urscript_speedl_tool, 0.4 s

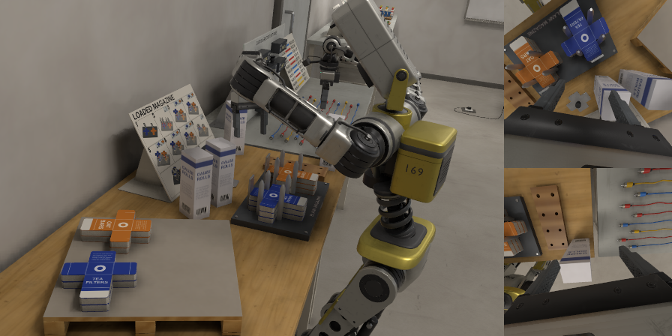R 315 528 1863, 0 100 0, 14 0 99, 110. L 41 531 1469, 8 99 -13, -86 0 -50, 82. Base. Camera 771, 4 40 91, 100 -9 0

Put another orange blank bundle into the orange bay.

speedl(in_tool([0.000, 0.000, 0.000, 0.00, 0.00, 0.00]), a=5) # right
rq_move(1) # right
speedl(in_tool([0.062, 0.143, 0.010, -0.10, -0.05, 0.70]), a=5) # left
rq_move(66) # left
set_base([0.000, 0.000, 0.000])
